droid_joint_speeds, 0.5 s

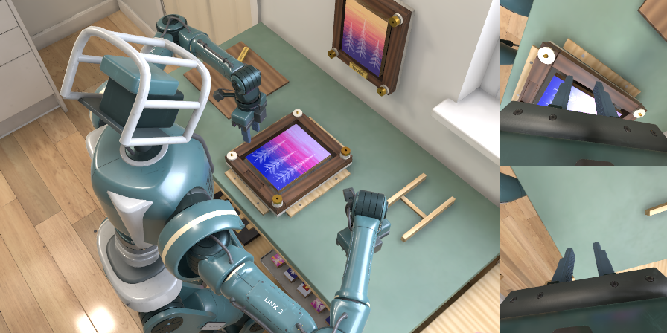R joints 85 77 -79 122 -87 95 -46, 365 -328 122, 0 1 -100, 100 2 0, 33. L joints 82 47 -84 127 86 -93 19, 346 152 83, -1 -1 -100, 87 50 -1, 37. Torso joints 348. Base. Camera -62 -739 1261, 24 54 -81, 87 -49 -7

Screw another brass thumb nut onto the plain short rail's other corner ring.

[0.00, 0.00, 0.00, 0.00, 0.00, 0.00, 0.00, 0.70, -0.10, 0.77, 0.13, -0.21, 0.04, 0.06, 0.50, 0.66, 0.000, 0.000, 0.000, 0.000]
